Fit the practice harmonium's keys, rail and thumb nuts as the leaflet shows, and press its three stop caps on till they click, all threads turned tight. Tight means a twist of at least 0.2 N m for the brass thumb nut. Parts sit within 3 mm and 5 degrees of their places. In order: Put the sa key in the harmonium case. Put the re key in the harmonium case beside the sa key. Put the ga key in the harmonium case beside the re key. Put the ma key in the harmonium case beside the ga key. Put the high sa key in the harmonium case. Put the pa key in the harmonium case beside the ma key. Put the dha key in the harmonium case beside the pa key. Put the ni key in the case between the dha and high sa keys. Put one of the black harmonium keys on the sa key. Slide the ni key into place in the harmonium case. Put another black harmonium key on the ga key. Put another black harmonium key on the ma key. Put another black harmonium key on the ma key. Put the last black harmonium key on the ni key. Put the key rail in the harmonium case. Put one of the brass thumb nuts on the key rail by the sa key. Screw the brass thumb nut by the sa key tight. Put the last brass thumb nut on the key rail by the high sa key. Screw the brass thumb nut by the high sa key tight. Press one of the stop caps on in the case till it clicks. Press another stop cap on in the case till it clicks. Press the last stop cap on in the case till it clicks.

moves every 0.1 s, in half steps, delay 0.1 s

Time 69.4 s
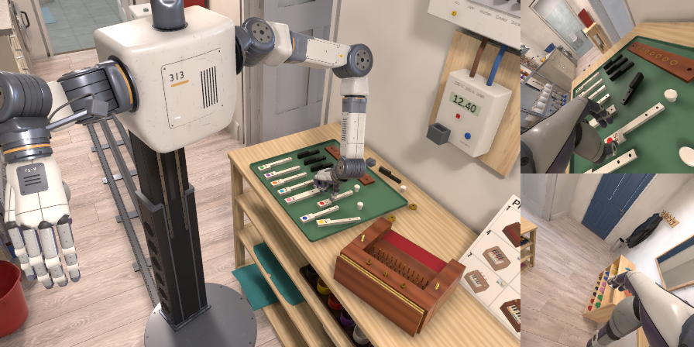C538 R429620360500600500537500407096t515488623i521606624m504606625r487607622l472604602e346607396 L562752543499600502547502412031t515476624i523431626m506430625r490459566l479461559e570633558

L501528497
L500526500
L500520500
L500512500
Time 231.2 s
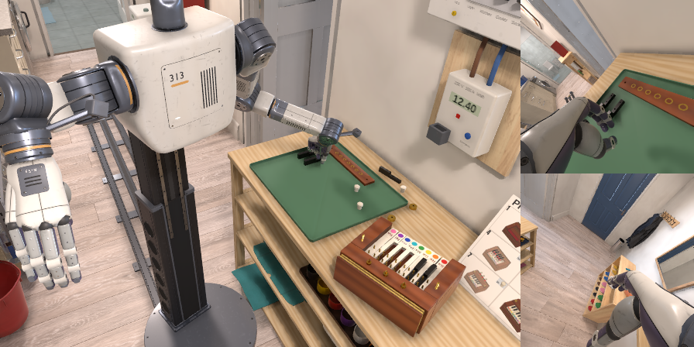C538 R430620360500600500537500407096t515488623i521606624m504606625r487607622l472604602e346607396 L560746591499600502519502402014t515468625i523439625m506439625r490460566l479461559e487672579

L471516575500458500500
L482510548500474500500
L490504525502486499500
hold
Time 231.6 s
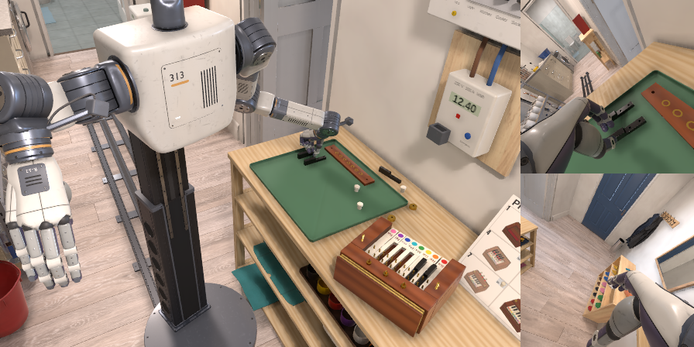C538 R430620360500600500537500407096t515488623i521606624m504606625r487607622l472604602e346607396 L554749605499600502545502411014t515468625i523439625m506439625r490460566l479461559e488673578

hold
hold
L502514499t500506500i501494500m500494500
L503528501
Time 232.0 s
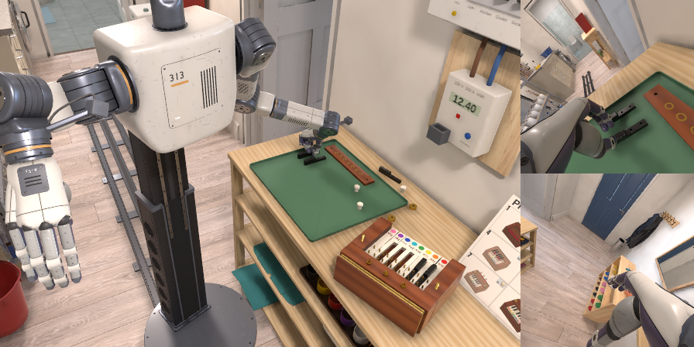C538 R430620360500600500537500407096t515488623i521606624m504606625r487607622l472604602e346607396 L554749606499600502546502411014t515468625i523439625m506439625r490460566l479461559e488673578

L503532501501500502500
L502530499
L502528499
L498524501
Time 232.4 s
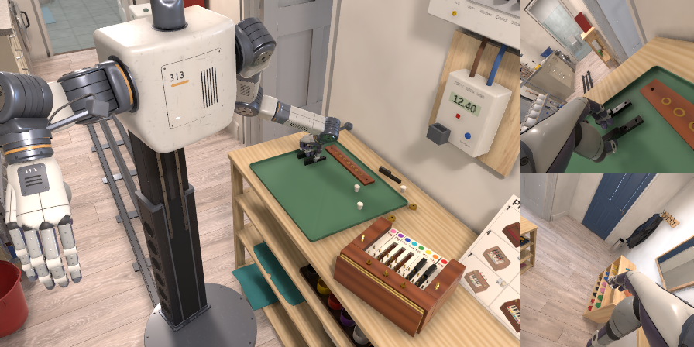C538 R430620360500600500537500407096t515488623i521606624m504606625r487607622l472604602e346607396 L555755606498600503546503411025t515473625i524433625m506433625r490460566l479461559e491675576

hold
hold
L500500500
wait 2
Lt500494500i500504500m500505500
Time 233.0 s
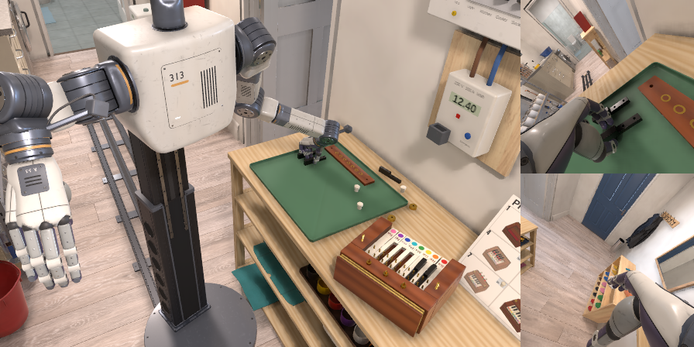C538 R430620360500600500537500407096t515488623i521606624m504606625r487607622l472604602e346607396 L554758606498600503546503411025t515473625i524433625m506433625r490460566l479461559e492676575

hold
Lt500494500i500505500m500505500
Lt500495500i500505500m500505500
Lt500495500i500505500m500505500
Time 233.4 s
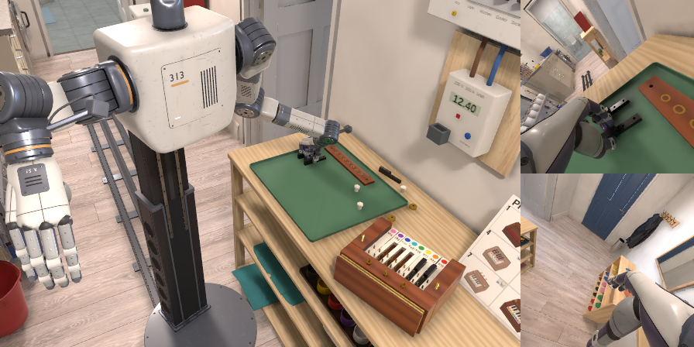C538 R430620360500600500537500407096t515488623i521606624m504606625r487607622l472604602e346607396 L554758606498600503546503411014t515467625i524438625m506438625r490460566l479461559e492676575

Lt500495500i499505500m500505500
Lt500498500i499501500m500501500
Lt500492497i499503499m500503498r500500499
Lt501485494i499506497m500506496r500500497l501500497
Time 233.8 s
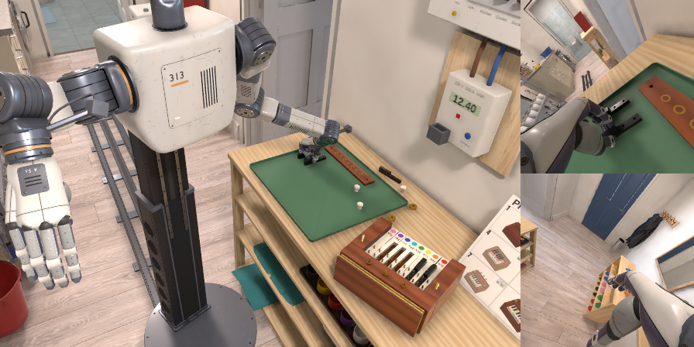C538 R430620360500600500537500407096t515488623i521606624m504606625r487607622l472604602e346607396 L554758606498600503546503411010t515466625i524441626m506441626r490460566l479461559e492676575

Lt502482493i499508497m499509496
L500494500r500500497
L500480500i498508497r500500497l501500498
L500452496500502500500l500500498e484484519
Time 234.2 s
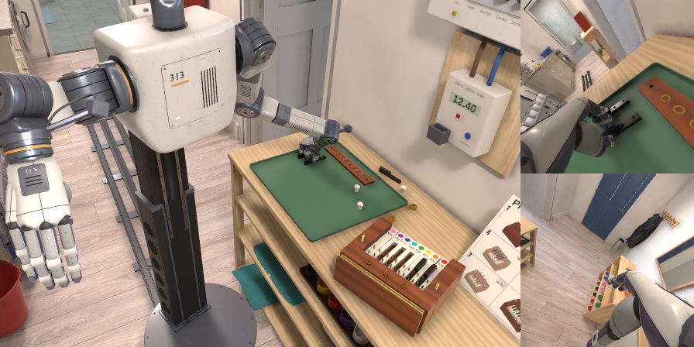C538 R430620360500600500537500407096t515488623i521606624m504606625r487607622l472604602e346607396 L554757606498600503546503411007t515464624i524441625m506441625r490460562l479461556e491676575

L504420488500506500500r500500497l500500498e475476529
L510392470500518500500l500500498e468470534
L520378445500532500500t501484494r500499497l500499498e470468535
L528380416500546500500e483466534
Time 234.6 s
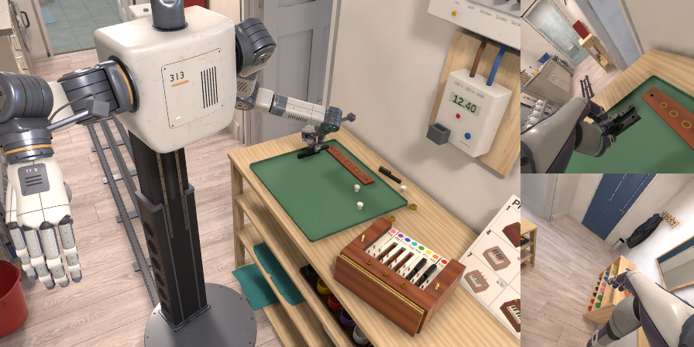C538 R430620360500600500537500407096t515488623i521606624m504606625r487607622l472604602e346607396 L556739602499600503538503408007t515464624i523441625m506442625r490460559l479461554e487671580

L538388391500558500500e500466534
L543414377498568501500r499499498l500499499e520472529
L546446369498572501500e535480525
L546476367498574501500e550488517
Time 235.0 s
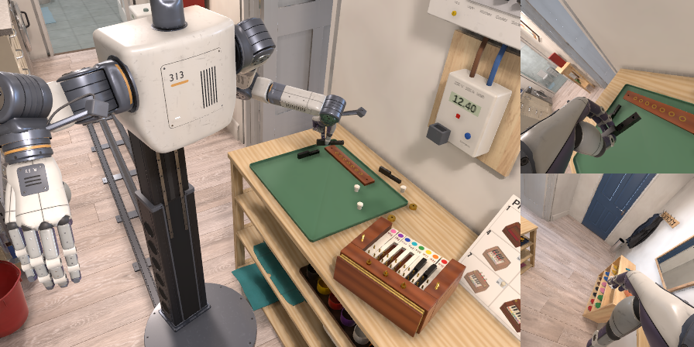C538 R430620360500600500537500407096t515488623i521606624m504606625r487607622l472604602e346607396 L563719580500600503497503400007t515464624i523441625m506442625r490458557l478459552e486665586

L547492366499574498500m500508496r500498499l500499499e560494511
L547500366497574499500e566496505
L547500364497576499500e575496499
L546500367497574499500e579494493
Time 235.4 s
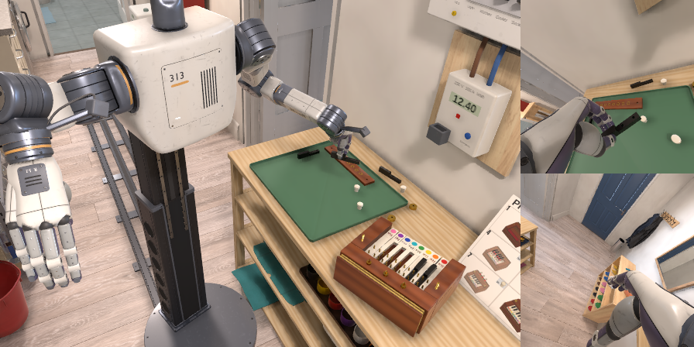C538 R430620360500600500537500407096t515488623i521606624m504606625r487607622l472604602e346607396 L573717553502600502448503415007t515464624i523441625m506442625r490457556l478458551e498663589

L547500364497576499500e586496489
L547500366498574501500e587496482
L547500366498574501500e589494475
L548500368497574499500e587492469
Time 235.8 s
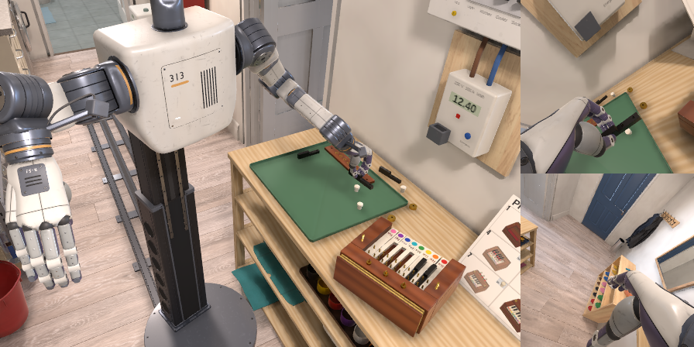C538 R430620360500600500537500407096t515488623i521606624m504606625r487607622l472604602e346607396 L582717525503600501412503452007t515464624i523441625m506442625r490457556l478458551e515663586

L547500366497574499500e585492465
L547500366497574499500e584492457
L548500368498574501500
L548500368496576501500
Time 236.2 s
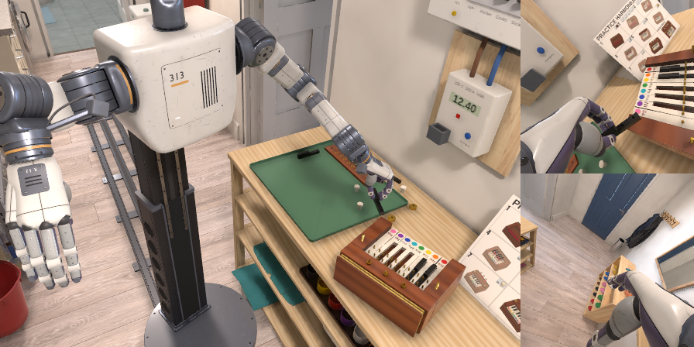C538 R430620360500600500537500407096t515488623i521606624m504606625r487607622l472604602e346607396 L592717498503600499400503502007t515464624i523441625m506442625r490457556l478458551e533661579

L547500366496576501500
L546510373496570500500
L544524380497566499500
L537538400497556499500
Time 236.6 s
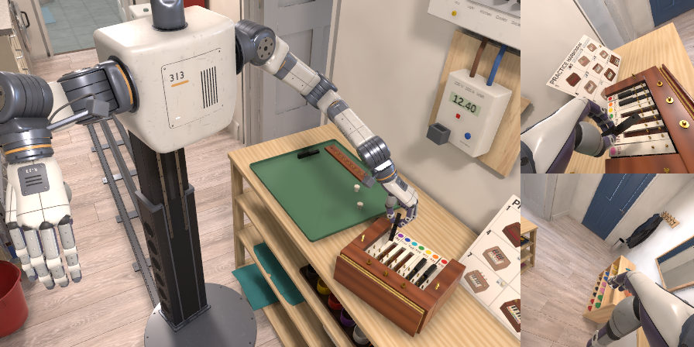C538 R430620360500600500537500407096t515488623i521606624m504606625r487607622l472604602e346607396 L601719472500600497414502551007t515464624i523441625m506442625r490457556l478458551e548661565

L531548424496542500500
L519546454496526500500
L509534477497512499500
L504518494t500484494
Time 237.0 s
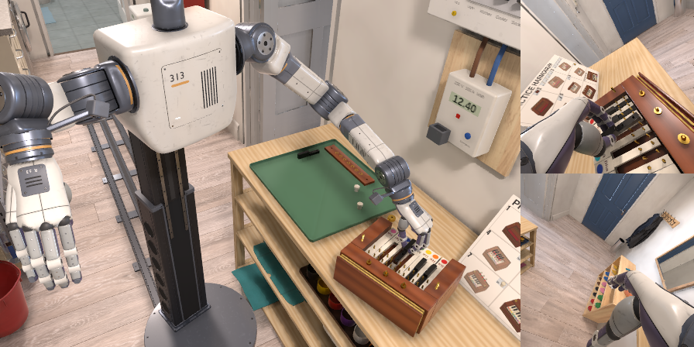C538 R430620360500600500537500407096t515488623i521606624m504606625r487607622l472604602e346607396 L606728458499600496431502572007t515464624i523441625m506442625r490457556l478458551e554663551

hold
hold
hold
L502502499
L500506500
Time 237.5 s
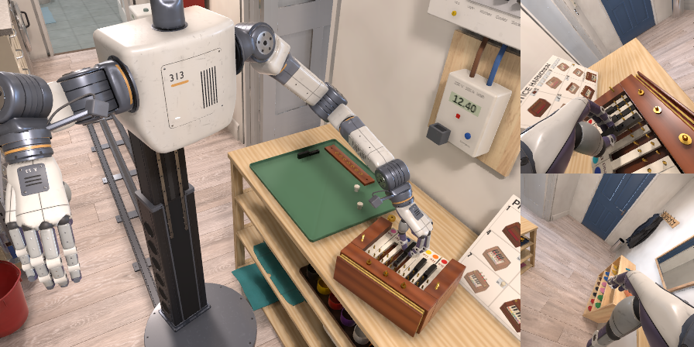C538 R430620360500600500537500407096t515488623i521606624m504606625r487607622l472604602e346607396 L606729458500600496431503572007t515464624i523441625m506442625r490457556l478458551e554664550

L500508500502502499500
L501510502
L500510500
L499510498
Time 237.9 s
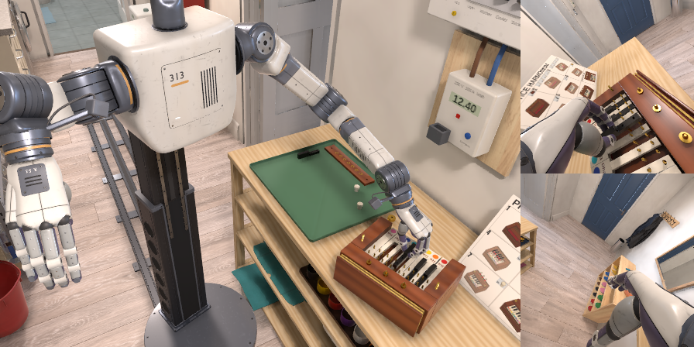C538 R430620360500600500537500407096t515488623i521606624m504606625r487607622l472604602e346607396 L606731458500600497432502573007t515464624i523441625m506442625r490457556l478458551e554664550

L497510499
L497508499504500494500
L497508497509500490500
L496506495509500490500
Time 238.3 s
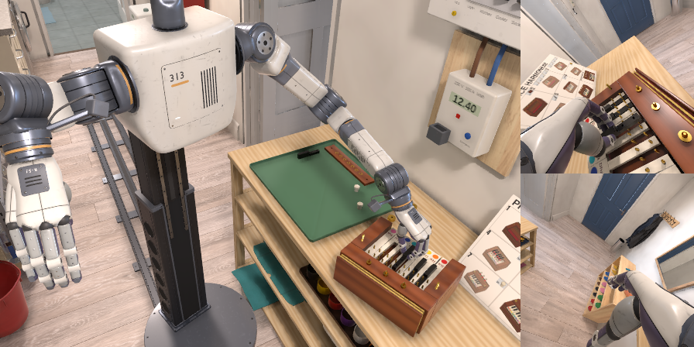C538 R430620360500600500537500407096t515488623i521606624m504606625r487607622l472604602e346607396 L606733458501600498432503573007t515464624i523441625m506442625r490457556l478458551e553665549

L497506497509500490500
L497508499
L499510498
L500510500
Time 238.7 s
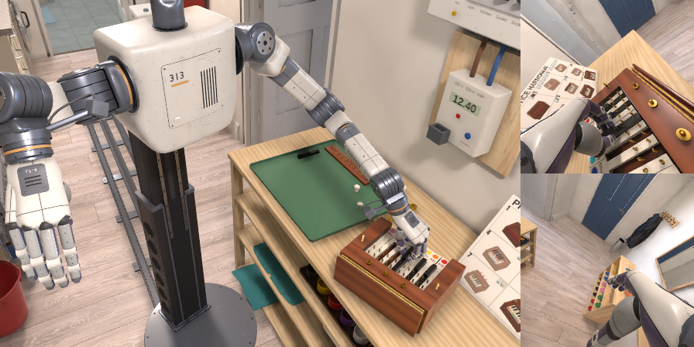C538 R430620360500600500537500407096t515488623i521606624m504606625r487607622l472604602e346607396 L606734458508600504432503573007t515464624i523441625m506442625r490457556l478458551e551667547

L500508500
hold
L500502500
hold
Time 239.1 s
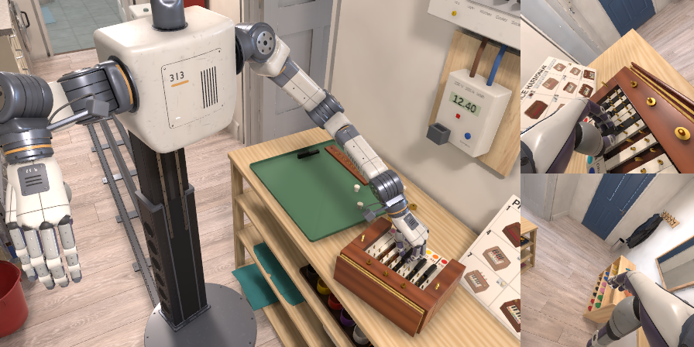C538 R430620360500600500537500407096t515488623i521606624m504606625r487607622l472604602e346607396 L606736457508600504432503573007t514464624i523441625m506442625r490457556l478458551e551668546

hold
Lt500492498i500504499m500504498
Lt499500500i500501500m500501500
Lt500502500i500498500m500498500
hold
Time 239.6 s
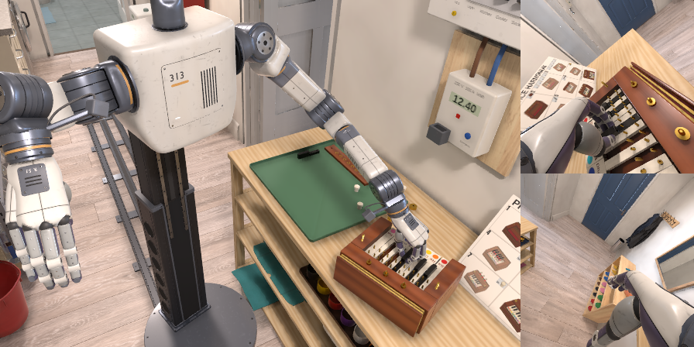C538 R430620360500600500537500407096t515488623i521606624m504606625r487607622l472604602e346607396 L606736457508600504432503573009t514465624i523441625m506441625r490457556l478458551e551668546

hold
Li500499500
hold
Li500501500
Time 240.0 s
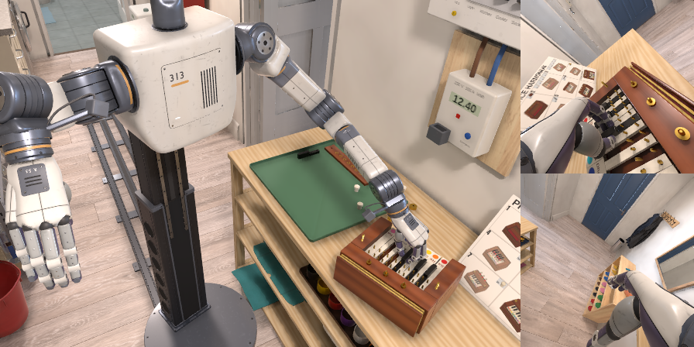C538 R430620360500600500537500407096t515488623i521606624m504606625r487607622l472604602e346607396 L606736457508600503432503573012t514466624i523439625m506439625r490457556l478458551e551668546

L500490500
L500472500
L500450506500496500500t500501500
L496432512500492500500i500499500m500499500r500501502l500501501
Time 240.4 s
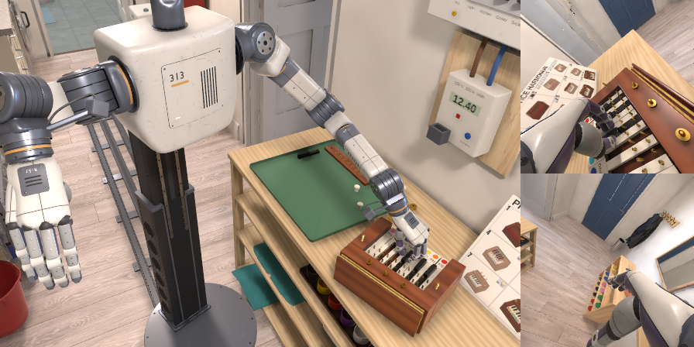C538 R430620360500600500537500407096t515488623i521606624m504606625r487607622l472604602e346607396 L606733457508600504432503573011t514466624i523440625m506439625r490457556l478458551e551667547

L487432533497484497500r500502506l501502505
L478450560493472494500t501501500r500502504l500502504
L466478590491456488500r500502506l501502506e454496582
L456494613487444482500r500501505e424510591
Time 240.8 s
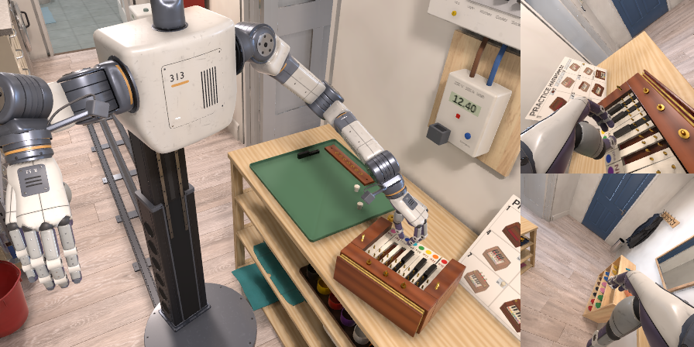C538 R430620360500600500537500407096t515488623i521606624m504606625r487607622l472604602e346607396 L603721464510600502424506565013t514467624i523439625m506438625r490459560l478460555e550664556

L450500628484438474500r500501505l501500504
L446502634486434469500r500500502
L447502636491430465500r500500501l500500501e362534553
L446506634495430465500e363532533
